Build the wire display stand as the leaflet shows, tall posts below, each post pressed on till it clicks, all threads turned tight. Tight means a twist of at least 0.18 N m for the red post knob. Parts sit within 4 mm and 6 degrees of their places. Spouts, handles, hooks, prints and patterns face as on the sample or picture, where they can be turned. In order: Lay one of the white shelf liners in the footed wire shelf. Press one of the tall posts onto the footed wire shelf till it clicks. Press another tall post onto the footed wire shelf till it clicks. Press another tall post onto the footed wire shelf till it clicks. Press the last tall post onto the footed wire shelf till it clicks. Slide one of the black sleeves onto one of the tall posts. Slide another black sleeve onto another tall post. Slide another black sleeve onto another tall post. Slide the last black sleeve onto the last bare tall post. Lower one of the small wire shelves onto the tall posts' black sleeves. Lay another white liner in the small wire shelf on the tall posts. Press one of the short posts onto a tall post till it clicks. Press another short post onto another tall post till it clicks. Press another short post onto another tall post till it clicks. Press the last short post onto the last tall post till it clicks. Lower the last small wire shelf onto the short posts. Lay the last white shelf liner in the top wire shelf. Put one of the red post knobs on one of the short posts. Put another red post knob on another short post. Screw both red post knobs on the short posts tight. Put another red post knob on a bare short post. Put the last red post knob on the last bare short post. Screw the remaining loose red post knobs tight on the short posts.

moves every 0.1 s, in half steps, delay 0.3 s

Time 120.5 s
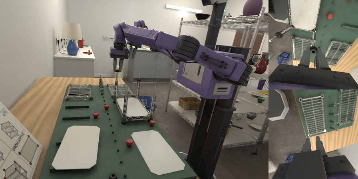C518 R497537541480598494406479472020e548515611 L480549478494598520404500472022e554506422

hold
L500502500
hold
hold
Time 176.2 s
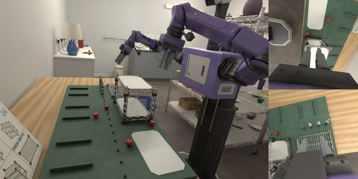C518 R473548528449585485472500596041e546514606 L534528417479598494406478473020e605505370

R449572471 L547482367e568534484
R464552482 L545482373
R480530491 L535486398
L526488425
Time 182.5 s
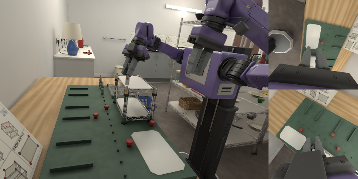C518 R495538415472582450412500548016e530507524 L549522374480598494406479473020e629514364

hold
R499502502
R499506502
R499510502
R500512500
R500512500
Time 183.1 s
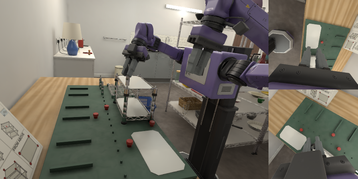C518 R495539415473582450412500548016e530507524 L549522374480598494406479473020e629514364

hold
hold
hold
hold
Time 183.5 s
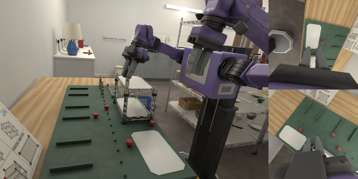C518 R495541415472582450412500548016e530508524 L549522374480598494406479473020e629514364

R500506503
R500512503
R502520501
R500522500
R500528500
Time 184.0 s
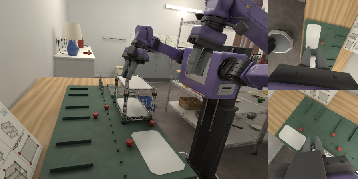C518 R495542415472582450412500548016e530508524 L549522374480598494406479473020e629514364

R498534499
R498536499
R498534499504500498500
hold
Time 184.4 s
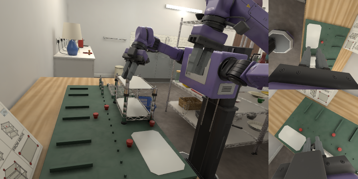C518 R496542416471581448412500548016e529508525 L549522375480598494406479473020e629514364

hold
hold
R500514497
R500500497
R500498497
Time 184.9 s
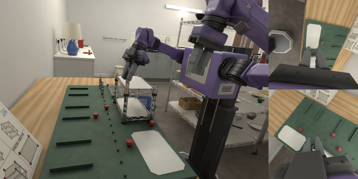C518 R496543416471581449413499548016e529508525 L550522375480598494406479473020e629514364

hold
R500496500
hold
hold
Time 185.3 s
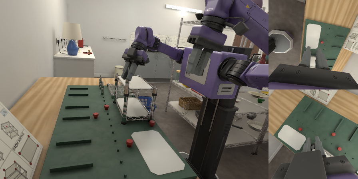C518 R495543415472582450412500548016e530507524 L549522374480598494406479473020e629515364

R500496500499500502525
hold
hold
hold
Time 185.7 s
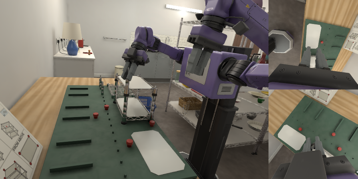C518 R495543415472582450412500548021e530507524 L549522374480598494406479473020e629514364

R500500503
R503488507e498502503
R506472512
R511446520
R515424530
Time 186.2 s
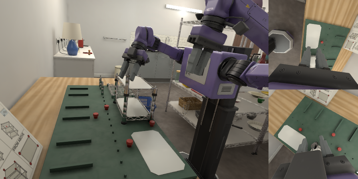C518 R495542416472582450412499548041e530507524 L549522374480598494406479473020e629514364

R517414534
R517418542501498498500e503464531
R502436560e493476549
R485460580504496498500e485490570
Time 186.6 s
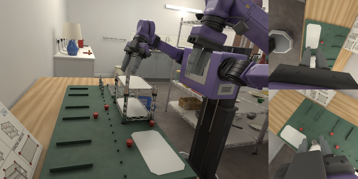C518 R497534419471582450412499548041e530504527 L549522374480598494406479473020e628515364

R467484602504494498500e477504589
R457504617506492499500e474518599
R450522624507492497500
R447532624507492497500
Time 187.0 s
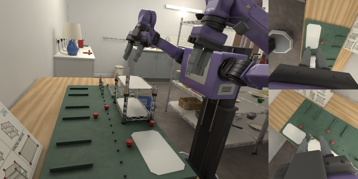C518 R497524429473582450412499547041e529499534 L549522374480598494406479473020e629515364

R445540620507490497500e488532597
R445544620508490496500e491540589
R444548617508490496500e496542583
R444550617508490496500e499542575
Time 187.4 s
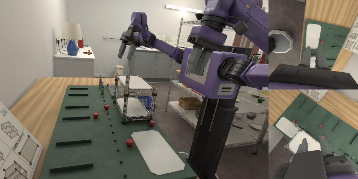C518 R489526448476584451410499543041e525502551 L549522374480598494406479473020e629514364

R444554615508490499500e502542570
R443558612508488499500
R444560610507488497500
R444564607507490497500
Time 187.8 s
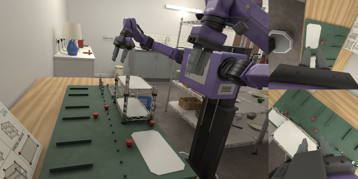C518 R480534468480586453407499538041e524509565 L549522374480598494406479473020e629515364

R445568606507490497500e510540549
R445572603507490497500e510540541
R444578597507490497500e509540533
R445584591507492497500e505536523
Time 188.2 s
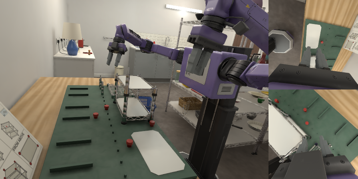C518 R471544485484588455405499532041e526515576 L549522374480598494406479473020e629514364

R450592578507492497500e504540515
R456594562
R469582537503496500500
R480560518
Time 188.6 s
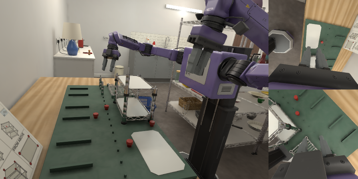C518 R461557501488590457403499526041e527522582 L549522374480598494406479473020e629514364

R492536504
hold
hold
hold
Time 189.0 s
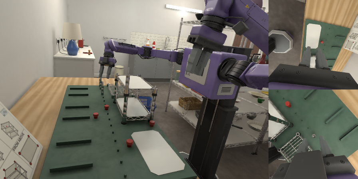C518 R456570507489590459403500524041e527527583 L549522374480598494406479473020e628515364

hold
R500510497501500498500
R499522494
R496542488
R495560482
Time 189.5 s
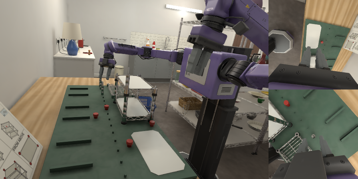C518 R456571507489590459403499524041e527528583 L549522374480598494406479473020e628515364

R495572479e492534480
R496576478
R497566480500498500500
R498552486
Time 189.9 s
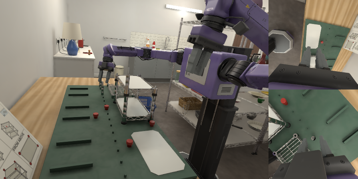C518 R456578505490591459403500524041e526530581 L549522374480598494406479473020e628515364

R498536489
R497528493
R498516496
hold
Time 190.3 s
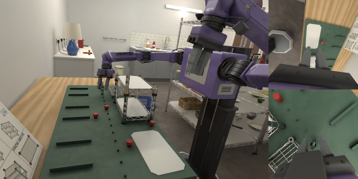C518 R455588502491591459403500523041e525535578 L549522374480598494406479473020e629515364

hold
hold
R501500498500500500460
hold
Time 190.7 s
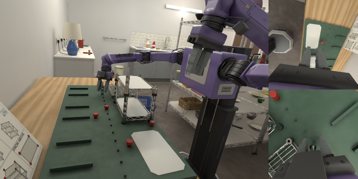C518 R455591501491591459403500523041e525536577 L549522374480598494406479473020e629515364

R500500500
hold
hold
hold
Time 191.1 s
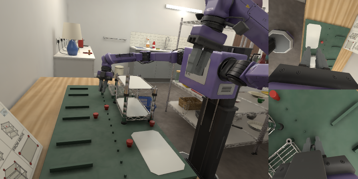C518 R455591501490591459403500523016e525536577 L549522374480598494406479473020e629515364

R500486500
R500468500
R500436500
R503410500e499468504
R507386493e499460502
R514374488e496452495
R524370476e497446493
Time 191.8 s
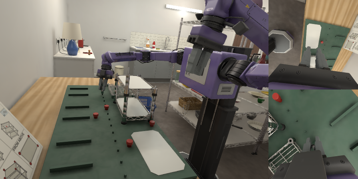C518 R455587501490591459403500523016e525534577 L549522374480598494406479473020e629515364

R535372464e498448489
R550382450
R563392439
R572408429
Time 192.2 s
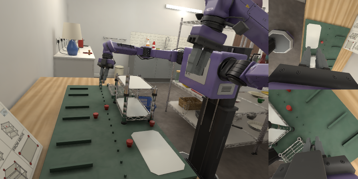C518 R457568499490591459403500523016e525527577 L549522374480598494406479473020e629514364

R581420420
R587432412e499460470
R591442410e497464463
R593454406e495468455
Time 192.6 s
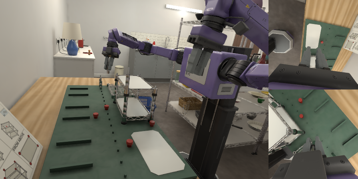C518 R466549490490591459403500523016e525518575 L549522374480598494406479473020e629515364

R594462405e497466452
R595470403e500466448
R598476403e500468441
R598482403e502470438
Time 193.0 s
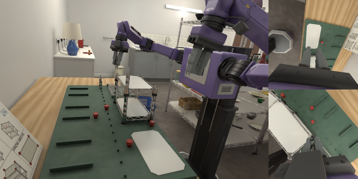C518 R480539476490591459403500523016e524512569 L549522374480598494406479473020e629514364

R599486401e504470432
R599492401e507470427
R599496401e510474424
R599502401e513478419
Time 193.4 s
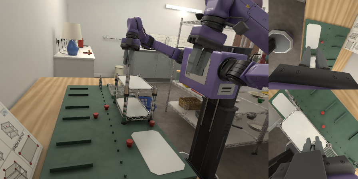C518 R496535460490591460403500523016e524506560 L549522374480598494406479473020e629515364

R596508401e517482414
R594514405e520486416
R587522412e522488420
R567526432e517496438
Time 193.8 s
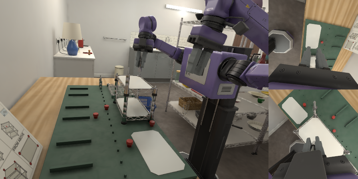C518 R512534443490591460403500523016e526502547 L549522374480598494406479473020e629514364

R547524455e510502458
R523516477
R511510491
R504504498
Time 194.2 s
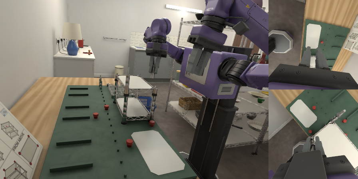C518 R526537429490591460403500523016e529499534 L549522374480598494406479473020e629514364

hold
hold
R500508500
R499516502
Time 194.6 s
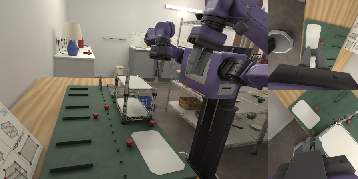C518 R529539426490591459403500523016e530500531 L549522374480598494406479473020e629514364

R499524502
R499526502
R502524501
R502520501
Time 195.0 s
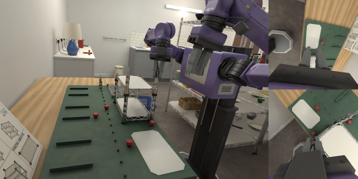C518 R529541426490591459403500523016e530500531 L549522374480598494406479473020e629514364

R500514500
R500512500
R500508500
hold
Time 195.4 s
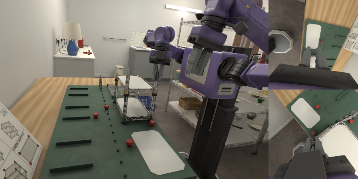C518 R530545426490591459403500523016e529502532 L549522374480598494406479473020e629514364

hold
hold
R499506502
R499514502
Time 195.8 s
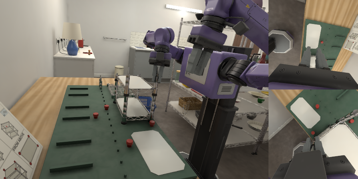C518 R529546426490591459403500523016e529502532 L549522374480598494406479473020e629514364

R500520500e496514499
R500524500e494516501
R502528501e494518501
R500534500
hold
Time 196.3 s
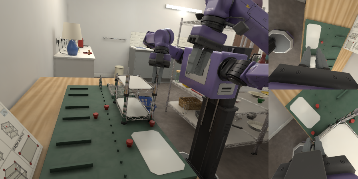C518 R529547426490591459403500523016e528503532 L549522374480598494406479473020e629514364

hold
hold
hold
R500514500
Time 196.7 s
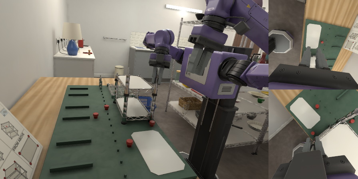C518 R529548426490590458403500523016e528504532 L549522375480598494406479473020e629515364

R500500500
R500496500
hold
hold
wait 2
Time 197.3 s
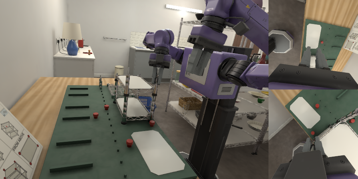C518 R529548426490591459403500523016e528504532 L549522374480598494406479473020e629515364

R500500500
hold
hold
hold
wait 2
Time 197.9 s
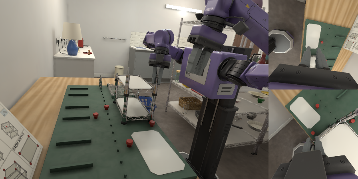C518 R529548426490591459403500523016e528503532 L549522374480598494406479473020e628515364

hold
hold
R500500500500500500524
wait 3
R500496503
R501484506
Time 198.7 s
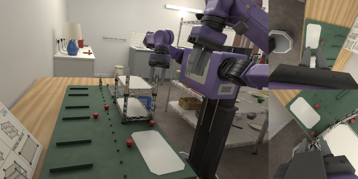C518 R529548426490591459403500523040e528503532 L549522374480598494406479473020e629515364

R502464511
R506436519
R506416526e511462520
R505406531e512462521
R498412538503500500500e510466524
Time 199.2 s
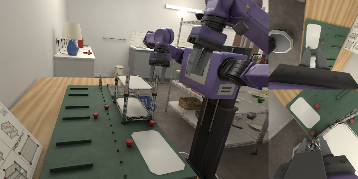C518 R529546426490591459403500523040e529502532 L549522374480598494406479473020e629515364

R480432557504500498500e502476538
R459454576507500497500e494488557
R436480594508500499500e487502571
R423498605510500497500e484512579
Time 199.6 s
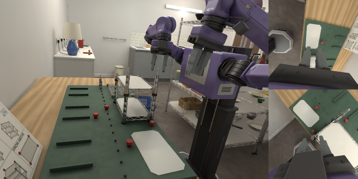C518 R530532431490591459403500523040e530496536 L549522374480598494406479473020e629515364

R416514609512500496500e484522579
R413524610512500496500e486526576
R411530609514500498500e489528571
R412536607514500498500e493528566
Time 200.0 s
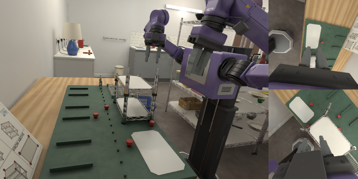C518 R522526444491592462403500523040e529495547 L549522374480598494406479473020e629515364

R412538607515500496500e495528560
R413542605515500496500e496528554
R413542605515500496500e499528550
R412544604515502496500e499528543
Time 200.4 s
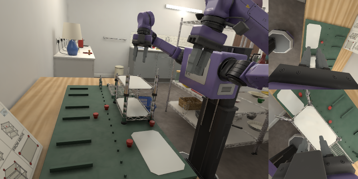C518 R507531462493595469403500523040e527500559 L549522374480598494406479473020e629515364

R413546603517502497500e501528540
R413548603516500499500e500526532
R414550601516500499500e499528526
R413552603514500498500e498528523
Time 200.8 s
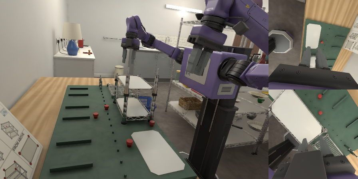C518 R493537479495597476403501523040e526504568 L549522374480598494406479473020e629515364

R414552601514500498500e495526514
R414556601515500496500e496528509
R416558598514500498500e495528504
R416560598514502498500e494530498
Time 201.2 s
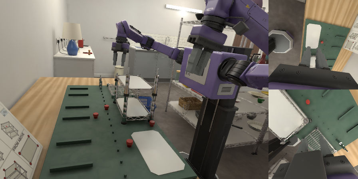C518 R478545496496599484403500523040e526509572 L549522374480598494406479473020e628515364

R418562596513500499500e493532495
R419564594511500498500e490532486
R423570588511500498500e489534478
R431570576
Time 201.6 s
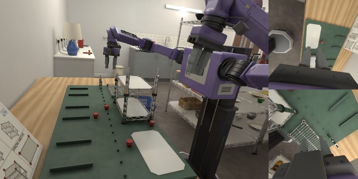C518 R464555512499600492403501523040e525514573 L549522374480598494406479473020e629515364

R451562556507500500500
R469548534
R486528517
R494514505
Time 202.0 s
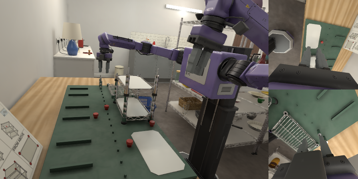C518 R452566527501600498403501523040e523519570 L549522374480598494406479473020e629515364

hold
hold
hold
R500502500
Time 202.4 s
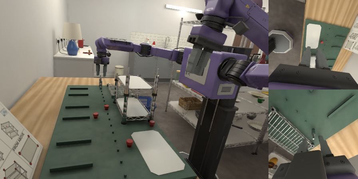C518 R448572531500600500403500523040e523522569 L549522374480598494406479473020e629515364

R500512500
R500528500
R500556500
R500576500
R500580500e498536503
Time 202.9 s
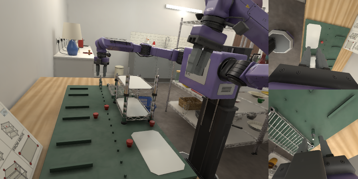C518 R448573531500600500403500523040e523522569 L549522374480598494406479473020e628515364

R502570501e499534502
R502554501e500528503
R500538500
R500524500
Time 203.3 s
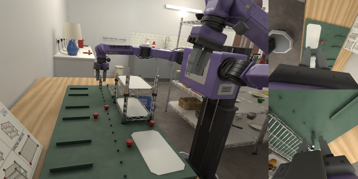C518 R448583531500600500403500523040e522526569 L549522374480598494406479473020e628515364

hold
hold
hold
R502500501500502500460
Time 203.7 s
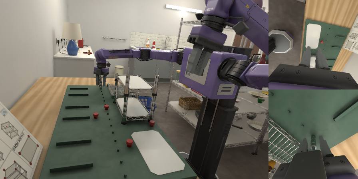C518 R448591531500600500403500523040e523530569 L549522374480598494406479473020e628515364

hold
R500498500
hold
hold
